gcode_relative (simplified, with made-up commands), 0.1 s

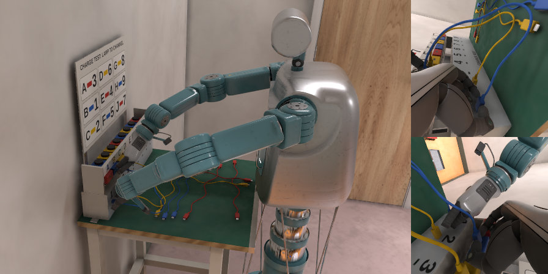R 607 164 146, 62 2 -79, -4 100 -1, 4, tips 18 33 106, 19 59 107, 6 45 62. L 602 219 50, 57 -6 -82, -4 99 -10, 10, tips 17 -29 106, 18 -65 107, 6 -43 74. Base. Camera 155 1277 847, 13 -89 -43, -98 -17 5

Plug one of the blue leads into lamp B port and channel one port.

T1 G91 G1 X0.4 Y-0.2 Z0.1 A0.0 B0.0 C0.0 S0.0
T1 M100 (thumb) 0.0 2.0 -1.1
T1 M100 (index) 0.3 -1.5 -1.0
T2 G91 G1 X0.0 Y0.0 Z0.0 A0.0 B0.0 C0.0 S10.0
